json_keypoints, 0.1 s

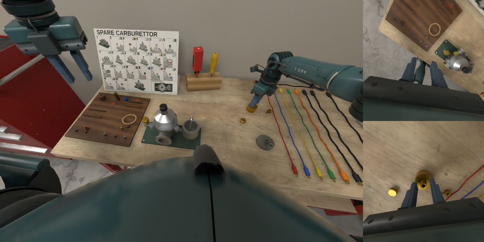R 614 -272 851, -1 0 -100, 72 -69 0, 29. L 365 320 1108, 1 3 -100, 41 -91 -2, 33. Base. Head 8 53. Camera 103 11 1317, 60 9 -80, 15 -99 0
{"right": {"points": [614.9, -271.5, 971.1, 596.3, -255.0, 851.1, 631.7, -288.7, 851.0]}, "left": {"points": [363.4, 316.6, 1227.9, 375.6, 295.8, 1107.4, 354.1, 343.8, 1108.4]}, "base": [0.0, 0.0, 0.000], "head": [0.148, 0.923]}

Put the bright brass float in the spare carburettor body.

{"right": {"points": [613.9, -271.6, 971.0, 597.2, -256.8, 851.1, 628.9, -287.1, 851.0]}, "left": {"points": [363.3, 316.5, 1227.9, 375.6, 295.8, 1107.4, 354.1, 343.7, 1108.4]}, "base": [0.0, -0.1, 0.000]}
